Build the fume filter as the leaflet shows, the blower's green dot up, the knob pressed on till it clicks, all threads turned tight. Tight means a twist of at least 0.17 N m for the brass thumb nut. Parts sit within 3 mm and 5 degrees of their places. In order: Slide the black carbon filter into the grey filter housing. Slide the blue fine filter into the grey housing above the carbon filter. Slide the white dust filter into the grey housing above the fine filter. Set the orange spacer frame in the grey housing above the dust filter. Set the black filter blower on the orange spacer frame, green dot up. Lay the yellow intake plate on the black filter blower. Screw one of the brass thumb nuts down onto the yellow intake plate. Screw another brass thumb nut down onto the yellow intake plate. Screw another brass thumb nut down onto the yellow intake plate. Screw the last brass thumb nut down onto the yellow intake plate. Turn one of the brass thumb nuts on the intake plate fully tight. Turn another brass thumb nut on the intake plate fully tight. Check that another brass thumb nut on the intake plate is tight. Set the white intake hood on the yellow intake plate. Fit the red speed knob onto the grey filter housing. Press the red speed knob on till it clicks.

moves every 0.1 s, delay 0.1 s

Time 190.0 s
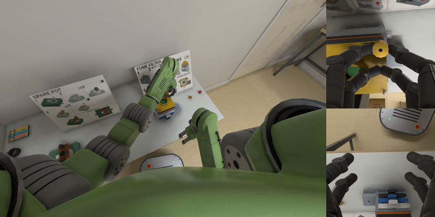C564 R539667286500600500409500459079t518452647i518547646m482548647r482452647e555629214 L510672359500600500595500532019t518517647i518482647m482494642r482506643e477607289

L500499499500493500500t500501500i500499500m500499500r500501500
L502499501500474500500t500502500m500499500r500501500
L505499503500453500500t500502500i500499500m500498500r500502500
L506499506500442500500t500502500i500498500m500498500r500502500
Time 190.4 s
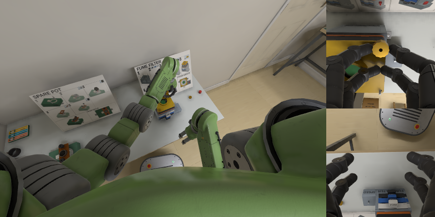C564 R539667286500600500409500459079t518452647i518547646m482548647r482452647e555629214 L510672360500600500588500547022t518519647i518480647m482493643r482508643e477607290

L505499507500440500500t500504500i500495500m500492501r500508501
L502499508500440500500i500497500m500490503r500510503
L500499508500440500500t500501500i500499500m500490503r500510503
L498499507500440500500m500492502r500507502
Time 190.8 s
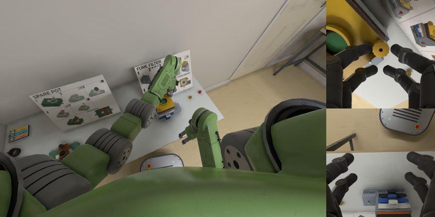C564 R539668286500600500409500459079t518452647i518547646m482548647r482452647e555629214 L513672363500600500523500597030t518523647i518477647m482486644r482514644e479605294

L497499507501440500500m500495501r500505501
L495499507501440500500
L494498506500440500500
L492499504500440500500
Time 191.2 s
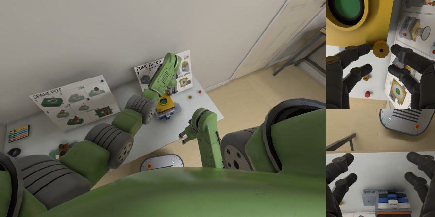C564 R539667286500600500409500459079t518452647i518547646m482548647r482452647e555629214 L512672367500600500441500581029t518522647i518477647m482479646r482521646e479604296

L491499503500440500500
L490499501500440500500
L490499499500440500500
L490500496500440500500
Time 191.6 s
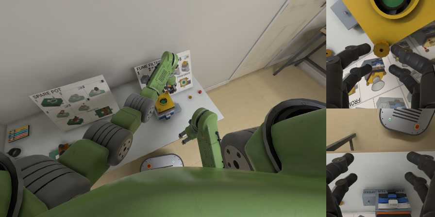C564 R539667286500600500409500459079t518452647i518547646m482548647r482452647e555629214 L508672369500600500400500507029t518522647i518477647m482478646r482522646e478604298

L491499495500440500500
L492499493500440500500
L494499492500441500500
L495499491500441500500
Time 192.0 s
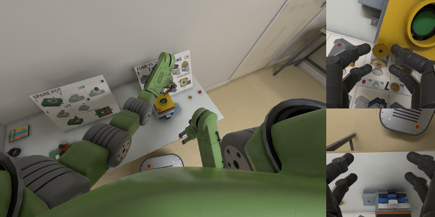C564 R539667286500600500409500459079t518452647i518547646m482548647r482452647e555629214 L505672367500600500431500428029t518522647i518477647m482478646r482522646e475608295

L496499491500444500500
L498500493500464500500
L499499497500486500500
hold
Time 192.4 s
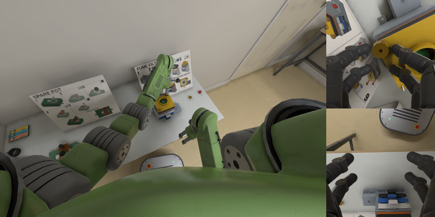C564 R539667286500600500409500459079t518452647i518547646m482548647r482452647e555629214 L504672364500600500493500400029t518522647i518477647m482478646r482522646e474612293

hold
L499499499500501500500t500496500i500503500m500502501r500498501
L499499499500502500500t500494500i500506500m500504501r500496501
L499500499500503500500t500494500m500505500r500495500
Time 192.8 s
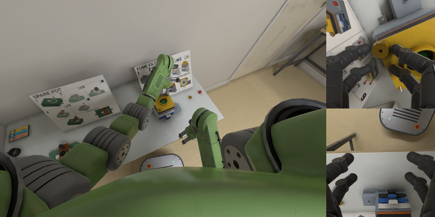C564 R539667286500600500409500459079t518452647i518547646m482548647r482452647e555629214 L504672364500600500498500400028t518521647i518478647m482479646r482522647e474612293

Lt500494500i500506500m500506500r500494500
L499499499501502500500t500497499i500503499m500502499r500497499
L499499500501506500500t500493497i500511496m500508497r500491497
L500500503500526500500t500488494i500518492m500514493r500485493
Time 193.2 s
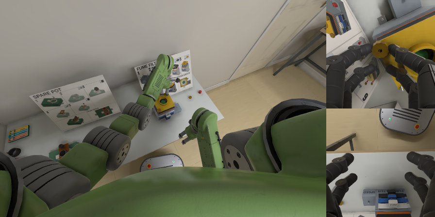C564 R539667286500600500409500459079t518452647i518547646m482548647r482452647e555629214 L504672364500600500495500400021t518517648i518480648m482484647r482516647e474612293

L502500507500547500500t500485493i500522490m500517492r500483492
L504499507500557500500m500512495r500489495
L505499506500559500500i500520492m500508497
L507498505500559500500
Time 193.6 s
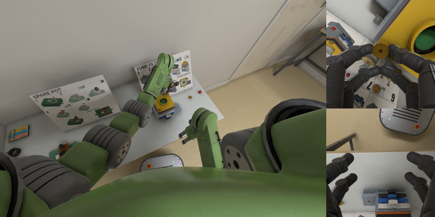C564 R539667286500600500409500459079t518452647i518547646m482548647r482452647e555629214 L504672367500600500442500418019t519517646i518482646m482494642r482506642e475609295

L508498503500560500500
L509499501501560500500
L509499500501560499500
L509498497500559499500
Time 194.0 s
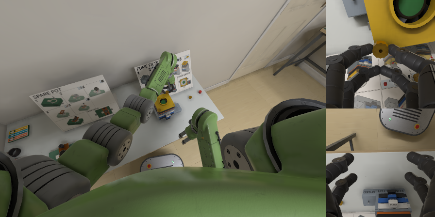C564 R539667286500600500409500459079t518452647i518547646m482548647r482452647e555629214 L507672368499600500402499480019t519517646i518482646m482494642r482506642e478604297

L509498495500559500500
L508499493500560500500
L507499492500560500500
L505498490500559500500
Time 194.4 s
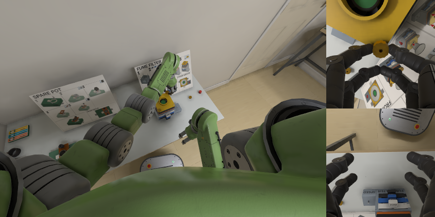C564 R539667286500600500409500459079t518452647i518547646m482548647r482452647e555629214 L511672367500600500428500570019t519517647i518482646m482494642r482506642e479603297

L503498489500559500500
L501499489500560500500
L499499489500560500500
L497498489500559500500
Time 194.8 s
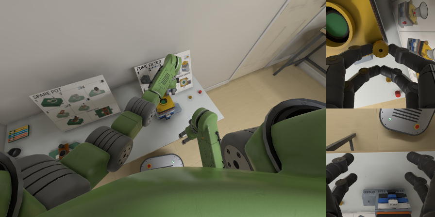C564 R539667286500600500409500459079t518452647i518547646m482548647r482452647e555629214 L513672364500600500506500600019t519517646i518482646m482494642r482506642e479605294

L495498490499559500500
L493499491499560500500
L492499493500556500500
L495498495500536500500
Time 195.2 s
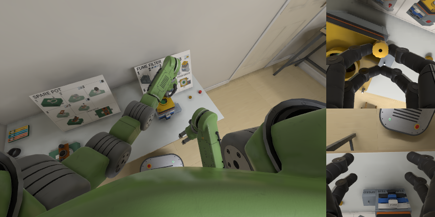C564 R539667286500600500409500459079t518452647i518547646m482548647r482452647e555629214 L511672360500600500580500560019t519517646i518482646m482494642r482506642e478607291

hold
L499499498
hold
Lt500489496i501515494m500506497r500494497
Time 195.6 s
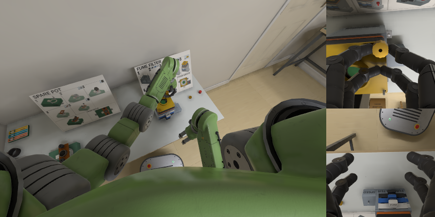C564 R539667286500600500409500459079t518452647i518547646m482548647r482452647e555629214 L510672359500600500595500532019t519517646i518482646m482494642r482506642e477607290

L500498498500498500500t500496498i500505498m500502499r500498499
L500499499500493500500t500501500i500499500m500499500r500501500
L503499501500474500500t500501500i500499500m500499500r500501500
L505499503501453500500t500502500i500499500m500498500r500502500
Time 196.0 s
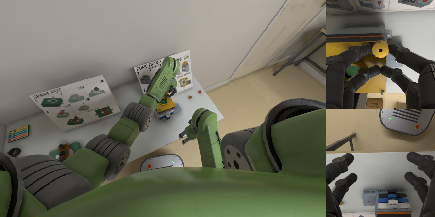C564 R539667286500600500409500459079t518452647i518547646m482548647r482452647e555629214 L510672360500600499592501540022t519518647i518480647m482493643r482507643e477607290

L505499505501442500500t500502500i500498500m500498500r500502500
L504499507500440500500t500504500i500496500m500493501r500507501
L503499508500440500500i500497500m500490503r500510503
L501499508500440500500i500499500m500490503r500510503
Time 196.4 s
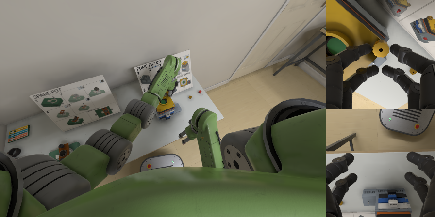C564 R539667286500600500409500459079t518452647i518547646m482548647r482452647e555629214 L512672363500600499534501594029t519522647i518477647m482488643r482512643e479606293

L498499507501440500500m500492502r500508502
L497499508501440500500t499500500m500495501r500505501
L495499507501440500500r500503501
L494498506500440500500m500498501
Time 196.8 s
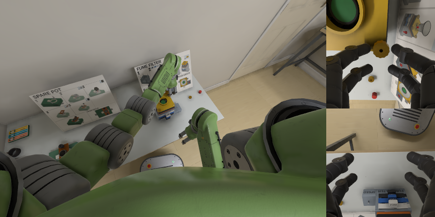C564 R539667286500600500409500459079t518452647i518547646m482548647r482452647e555629214 L512672366500600500450500587030t518523647i518477647m482479646r482521646e479604296

L492499504500440500500
L491499503500440500500r500501500
L490500500501440500500
L490499499501440500500
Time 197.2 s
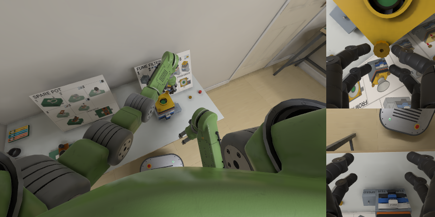C564 R539667286500600500409500459079t518452647i518547646m482548647r482452647e555629214 L509672368500600500402500518030t518523647i518477647m482478647r482522647e478603298

L490499496500440500500
L491499495500440500500
L492500493500440500500
L493500492500440500500
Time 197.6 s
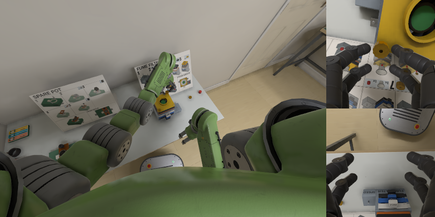C564 R539667286500600500409500459079t518452647i518547646m482548647r482452647e555629214 L505672367500600500423500436030t518523647i518477647m482478647r482523647e476607296

L495499492500441500500
L497499491500444500500
L498499493500464500500
L499499496500486500500
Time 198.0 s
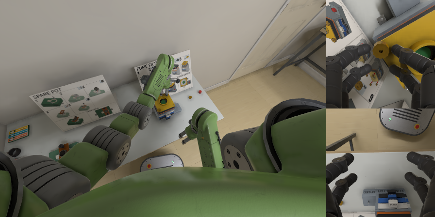C564 R539667286500600500409500459079t518452647i518547646m482548647r482452647e555629214 L504672364500600500493500400030t518523647i518477647m482478647r482523647e475611293

hold
hold
L499500500501502500500t500497500i500503500m500503500r500497500
Lt500495500i500505500m500505500r500495500
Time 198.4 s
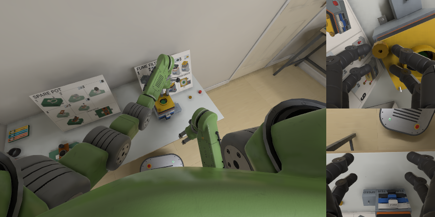C564 R539667286500600500409500459079t518452647i518547646m482548647r482452647e555629214 L504672364500600500498500400030t518523647i518477647m482478647r482523647e474612293

L498500499500502500500t500495500i500505500m500505500
L499499499500503500500t500495500i500505500m500505500r500495500
L499499499500503500500t501500500i500501500m500505500r500495500
L499499500500506500500t500498499i500502499m500502500r500498500
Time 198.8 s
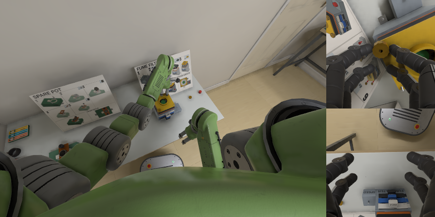C564 R539667286500600500409500459079t518452647i518547646m482548647r482452647e555629214 L504672364500600500495500400022t518519647i518481647m482483647r482518647e474612293

L500499503500525500500t500493497i500510496m500507497r500494497
L502499506500546500500t500487495i500517493m500513494r500487494
L504499507500557500500t500485494i500522491m500517492r500483492
L505499506500560499500r500488495
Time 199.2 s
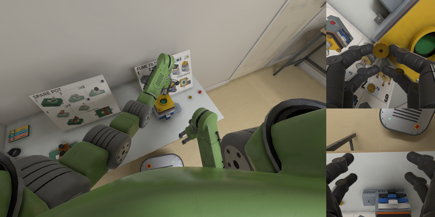C564 R539667286500600500409500459079t518452647i518547646m482548647r482452647e555629214 L504672366500600500452500412019t518517646i518482646m482493643r482507643e475610294

L507498505500560499500t500485494m500509496
L508498503500560500500i500520492
L509499501501560500500
L509498499500559499500
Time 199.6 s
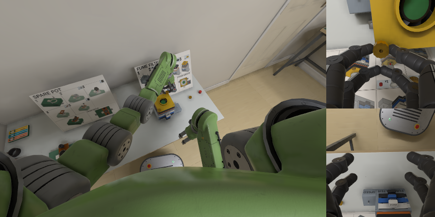C564 R539667286500600500409500459079t518452647i518547646m482548647r482452647e555629214 L507672368500600500402500480019t519517646i518483646m482495643r482506642e477605297

L509498497500559499500
L508499495500560500500
L507499493500560500500
L506498492500559500500
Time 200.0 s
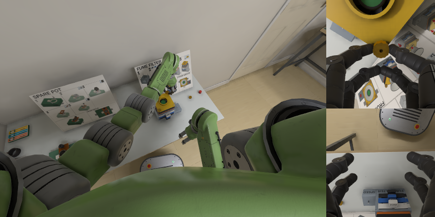C564 R539667286500600500409500459079t518452647i518547646m482548647r482452647e555629214 L511672367500600500421500562019t519517646i518483646m482495643r482506642e479603297

L505498491500559500500
L503499490500560500500
L501499489500560499500
L499498489500559499500
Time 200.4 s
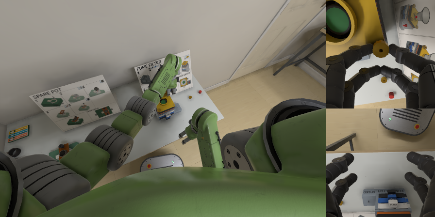C564 R539667286500600500409500459079t518452647i518547646m482548647r482452647e555629214 L513672364500600500495500600019t519517646i518483646m482495643r482506642e480604295

L497498490500559500500
L495499490500560500500
L493499491500560500500
L493498493500556500500
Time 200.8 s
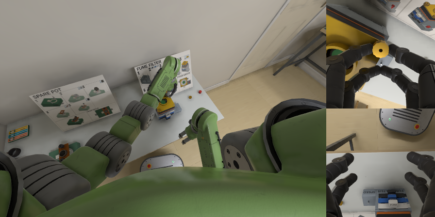C564 R539667286500600500409500459079t518452647i518547646m482548647r482452647e555629214 L511672361500600500573500569019t519517646i518483646m482495643r482506642e478607291

L495498495500535500500i501521491
L498499497500514500500i501521491
Li501521491
Li502521491
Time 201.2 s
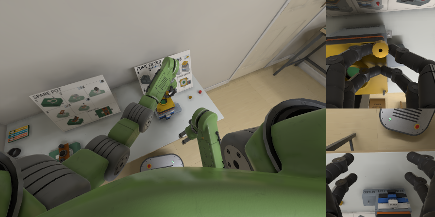C564 R539667286500600500409500459079t518452647i518547646m482548647r482452647e555629214 L510672359500600500595500532019t519517646i518482647m482495643r482506642e477607289

Lt500489496i501516494m500506497r500494497
L500498499500498500500t500496499i500506498m500502499r500498499
L500498499500492500500t500501500i500499500m500499500r500501500
L503499501500473500500t500501500i500499500m500499500r500501500
L505499503500453500500t500502500i500499500m500498500r500502500
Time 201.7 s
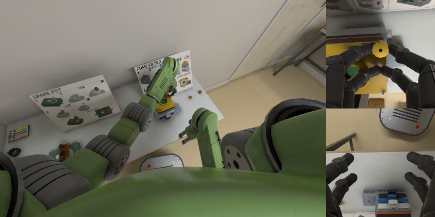C564 R539667286500600500409500459079t518452647i518547646m482548647r482452647e555629214 L510672360500600500593500536021t519518647i518481647m482494643r482507643e477607290

L505499505500442500500t500502500i500498500m500498500r500502500
L504500507500440500500t500504500i500496500m500493501r500507501
L503499508501440500500i500498500m500489503r500510503
L501499508501440500500t500501500m500489503r500510503
